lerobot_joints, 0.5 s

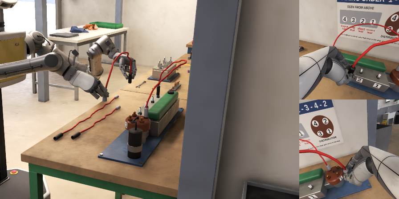R joints 66 64 -48 84 -111 48 -102, 785 -221 239, 32 65 -69, 90 -43 2, 4, tips 16 35 134, 19 63 135, 7 48 67, -11 47 60. L joints 48 33 -24 114 22 -93 94, 733 166 222, 40 -50 -77, -81 -58 -5, 4, tips 16 -37 134, 17 -65 135, 7 -48 68, -11 -47 60. Torso joints 646. Base. Camera 1415 -1452 673, -31 90 -31, 94 35 6
{"right_j1.pos": 66.0, "right_j2.pos": 64.2, "right_j3.pos": -47.5, "right_j4.pos": 84.4, "right_j5.pos": -110.7, "right_j6.pos": 47.6, "right_j7.pos": -101.6, "right_grip.pos": 4, "right_thumb_x.pos": 16.1, "right_thumb_y.pos": 35.5, "right_thumb_z.pos": 133.9, "right_index_x.pos": 18.6, "right_index_y.pos": 63.0, "right_index_z.pos": 135.2, "right_middle_x.pos": 6.9, "right_middle_y.pos": 48.3, "right_middle_z.pos": 67.2, "right_ring_x.pos": -10.8, "right_ring_y.pos": 46.7, "right_ring_z.pos": 60.1, "left_j1.pos": 47.8, "left_j2.pos": 33.3, "left_j3.pos": -24.5, "left_j4.pos": 114.3, "left_j5.pos": 22.2, "left_j6.pos": -93.3, "left_j7.pos": 94.2, "left_grip.pos": 4, "left_thumb_x.pos": 16.3, "left_thumb_y.pos": -36.8, "left_thumb_z.pos": 133.8, "left_index_x.pos": 16.8, "left_index_y.pos": -65.0, "left_index_z.pos": 135.2, "left_middle_x.pos": 7.3, "left_middle_y.pos": -48.3, "left_middle_z.pos": 67.6, "left_ring_x.pos": -11.0, "left_ring_y.pos": -46.5, "left_ring_z.pos": 59.7, "t1.pos": 645.8, "forward.pos": 0.0, "left.pos": 0.0, "turn_left.pos": 0.0}

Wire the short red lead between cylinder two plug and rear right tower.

{"right_j1.pos": 69.7, "right_j2.pos": 50.6, "right_j3.pos": -49.3, "right_j4.pos": 69.3, "right_j5.pos": -125.3, "right_j6.pos": 44.6, "right_j7.pos": -88.7, "right_grip.pos": 0, "right_thumb_x.pos": 13.1, "right_thumb_y.pos": 75.6, "right_thumb_z.pos": 113.9, "right_index_x.pos": 24.1, "right_index_y.pos": 26.6, "right_index_z.pos": 114.5, "right_middle_x.pos": 6.9, "right_middle_y.pos": 48.3, "right_middle_z.pos": 67.2, "right_ring_x.pos": -10.8, "right_ring_y.pos": 46.1, "right_ring_z.pos": 59.6, "left_j1.pos": 47.6, "left_j2.pos": 25.5, "left_j3.pos": -27.0, "left_j4.pos": 101.8, "left_j5.pos": 6.7, "left_j6.pos": -84.9, "left_j7.pos": 107.3, "left_grip.pos": 0, "left_thumb_x.pos": 19.8, "left_thumb_y.pos": -70.5, "left_thumb_z.pos": 118.3, "left_index_x.pos": 23.2, "left_index_y.pos": -32.1, "left_index_z.pos": 118.5, "left_middle_x.pos": 7.3, "left_middle_y.pos": -48.3, "left_middle_z.pos": 67.6, "left_ring_x.pos": -11.0, "left_ring_y.pos": -45.7, "left_ring_z.pos": 60.2, "t1.pos": 645.9, "forward.pos": 0.0, "left.pos": 0.0, "turn_left.pos": 0.0}
